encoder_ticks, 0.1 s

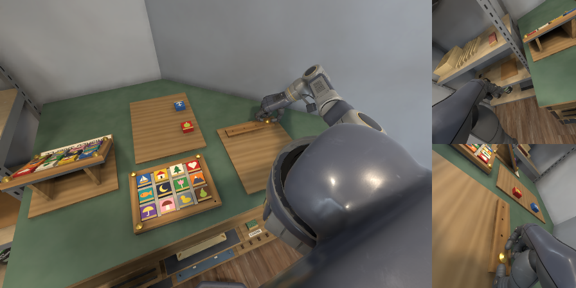R joints 80 72 -75 30 110 -86 -107, 400 -622 21, 13 -1 -99, 65 75 8, 16, tips 17 25 107, 17 69 108, 6 43 74, -10 40 66, -21 39 60. L joints 88 63 -54 126 68 -99 19, 373 340 204, 0 0 -100, -100 0 0, 96, tips 15 12 123, 21 -106 124, 4 -106 125, -13 -107 122, -28 -104 102. Torso joints 582. Base. Head -43 49. Camera 89 -54 590, 48 -45 -76, -68 -73 0
2961,2871,1193,2386,3302,1068,833,16,17,25,107,17,69,108,6,43,74,-10,40,66,-21,39,60,3045,2761,1430,3478,2827,918,2270,96,15,12,123,21,-106,124,4,-106,125,-13,-107,122,-28,-104,102,582,0,0,2048,1561,2605

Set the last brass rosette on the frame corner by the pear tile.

2956,2864,1195,2373,3299,1072,822,17,17,25,107,17,69,108,6,43,74,-10,41,66,-21,39,60,3044,2761,1430,3478,2827,918,2270,96,15,12,123,21,-106,124,4,-106,125,-13,-107,122,-28,-104,102,582,0,0,2048,1563,2605
